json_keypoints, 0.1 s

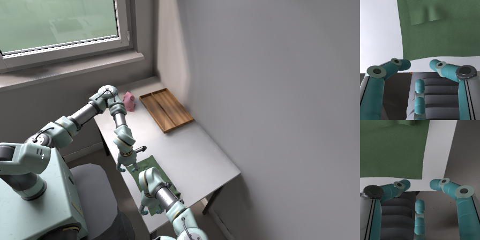R 357 -134 847, -3 -12 -99, -42 -90 13, 39, tips 0 -27 146, 24 14 146, -24 14 147. L 344 111 841, 0 0 -100, 51 -86 0, 38, tips 0 27 147, 23 -13 147, -24 -14 147. Base. Camera 222 -406 1788, 42 53 -73, 85 -52 11
{"right": {"points": [361.2, -118.9, 965.8, 369.4, -107.0, 843.1, 344.9, -160.2, 850.5], "thumb": [0.0, -27.3, 146.5], "index": [24.0, 13.8, 146.3], "middle": [-23.9, 13.7, 146.7]}, "left": {"points": [343.7, 111.0, 960.7, 358.4, 86.2, 840.6, 328.9, 136.4, 840.8], "thumb": [0.0, 27.3, 146.8], "index": [23.3, -13.3, 146.8], "middle": [-23.6, -13.7, 147.1]}, "base": [0.0, 0.0, 0.000]}

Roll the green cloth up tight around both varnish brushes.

{"right": {"points": [345.7, -117.4, 961.1, 360.0, -92.3, 840.9, 331.1, -143.7, 841.3], "thumb": [0.0, -27.9, 146.4], "index": [23.7, 13.7, 146.2], "middle": [-23.9, 13.6, 146.8]}, "left": {"points": [343.8, 110.8, 960.6, 358.6, 85.9, 840.6, 329.0, 136.3, 840.7], "thumb": [0.0, 27.7, 146.9], "index": [23.4, -13.3, 146.7], "middle": [-23.7, -13.8, 147.0]}, "base": [0.0, -0.1, 0.000]}
